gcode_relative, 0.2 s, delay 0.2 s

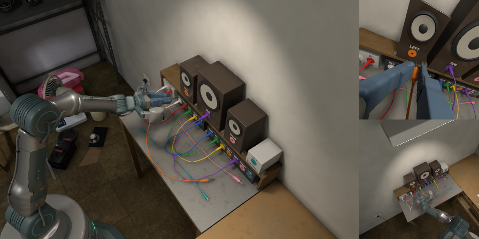R 643 361 193, 91 17 -37, 23 -96 14, 12. Base. Camera 456 -517 1167, 16 60 -78, 95 -30 -3

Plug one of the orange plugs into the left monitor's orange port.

G91 G1 X5.8 Y3.9 Z-3.0 A0.0 B0.0 C0.0 S0.0
